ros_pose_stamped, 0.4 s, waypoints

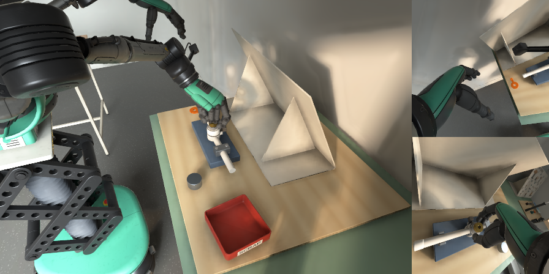R 520 -297 97, 0 1 -100, 64 -77 -1, 31, tips 15 24 124, 24 70 125, 7 70 125, -10 40 66, -22 39 60. L 495 -41 261, 0 0 -100, -100 0 0, 96, tips 15 12 123, 21 -106 124, 4 -106 125, -13 -107 122, -28 -104 102. Camera 268 -786 533, 31 67 -67, 89 -46 -5
right_pose: {position: {x: 0.5195, y: -0.2970, z: 0.0969}, orientation: {x: -0.941, y: -0.338, z: -0.001, w: 0.004}}
right_gripper: {position: 0.0312}
right_thumb: {thumb_x: 0.0149, thumb_y: 0.0241, thumb_z: 0.1243}
right_index: {index_x: 0.0240, index_y: 0.0702, index_z: 0.1249}
right_middle: {middle_x: 0.0065, middle_y: 0.0704, middle_z: 0.1253}
right_ring: {ring_x: -0.0099, ring_y: 0.0399, ring_z: 0.0656}
right_little: {little_x: -0.0217, little_y: 0.0387, little_z: 0.0596}
left_pose: {position: {x: 0.4954, y: -0.0406, z: 0.2613}, orientation: {x: -0.708, y: 0.707, z: 0.001, w: 0.000}}
left_gripper: {position: 0.0960}
left_thumb: {thumb_x: 0.0151, thumb_y: 0.0120, thumb_z: 0.1231}
left_index: {index_x: 0.0211, index_y: -0.1057, index_z: 0.1242}
left_middle: {middle_x: 0.0040, middle_y: -0.1062, middle_z: 0.1253}
left_ring: {ring_x: -0.0125, ring_y: -0.1069, ring_z: 0.1216}
left_little: {little_x: -0.0281, little_y: -0.1044, little_z: 0.1022}

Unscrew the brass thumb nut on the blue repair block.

right_pose: {position: {x: 0.5227, y: -0.2971, z: 0.0972}, orientation: {x: -0.999, y: 0.041, z: 0.005, w: -0.002}}
right_gripper: {position: 0.0320}
right_thumb: {thumb_x: 0.0150, thumb_y: 0.0244, thumb_z: 0.1244}
right_index: {index_x: 0.0233, index_y: 0.0711, index_z: 0.1254}
right_middle: {middle_x: 0.0065, middle_y: 0.0709, middle_z: 0.1254}
right_ring: {ring_x: -0.0099, ring_y: 0.0399, ring_z: 0.0658}
right_little: {little_x: -0.0213, little_y: 0.0388, little_z: 0.0587}
left_pose: {position: {x: 0.4955, y: -0.0409, z: 0.2611}, orientation: {x: -0.708, y: 0.707, z: 0.001, w: 0.000}}
